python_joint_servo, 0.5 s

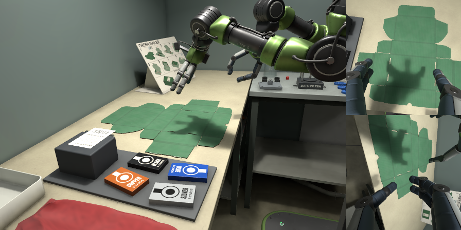R joints -38 -15 130 -1 -114 37, 387 -57 181, 66 0 -75, 75 0 66, 26, tips 0 -22 145, 12 21 147, -12 21 147. L joints -17 4 106 30 -77 99, 560 43 164, 43 4 -90, 0 -100 -5, 126, tips 0 73 145, 12 -72 147, -12 -72 147. Torso joints 717. Base. Camera 294 880 393, 32 -87 -37, -94 -33 -4
right.servo_j([-0.658, -0.260, 2.263, -0.013, -1.985, 0.651])
right.gripper.move(0.026)
right.move_thumb(0.000, -0.022, 0.145)
right.move_index(0.012, 0.021, 0.147)
right.move_middle(-0.012, 0.021, 0.147)
left.servo_j([-0.298, 0.070, 1.848, 0.519, -1.346, 1.727])
left.gripper.move(0.126)
left.move_thumb(0.000, 0.073, 0.145)
left.move_index(0.012, -0.072, 0.147)
left.move_middle(-0.012, -0.072, 0.147)
torso.move(0.717)
base.move(0.000, 0.000, 0.000)

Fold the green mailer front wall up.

right.servo_j([-0.656, -0.258, 2.266, -0.013, -1.988, 0.650])
left.servo_j([-0.299, 0.074, 1.847, 0.519, -1.351, 1.730])
left.move_thumb(0.000, 0.074, 0.145)
torso.move(0.664)
